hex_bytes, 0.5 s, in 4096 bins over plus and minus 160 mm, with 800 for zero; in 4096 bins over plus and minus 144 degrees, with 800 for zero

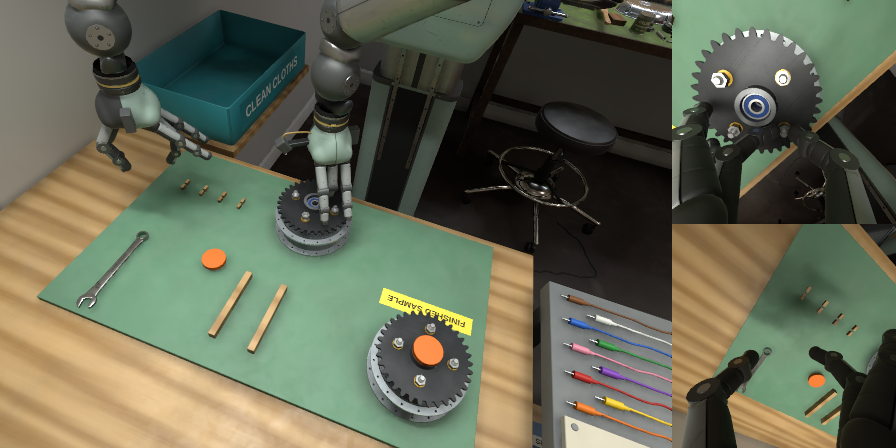R -293 481 534, 0 100 0, 94 0 35, 58, tips 0 -39 145, 23 103 129, 0 37 146, -23 101 131. L 30 526 548, 1 100 0, -28 1 96, 8, tips 0 14 144, 23 -84 142, 0 -12 145, -23 -85 143. Base. Camera 626, 8 76 65, 99 -10 0

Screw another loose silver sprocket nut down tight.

8008008008008008008A08008008008008008008008008008008008007FD8047CB7FC8006D6E8C80085C8228007C67E380076383680083382A800800800
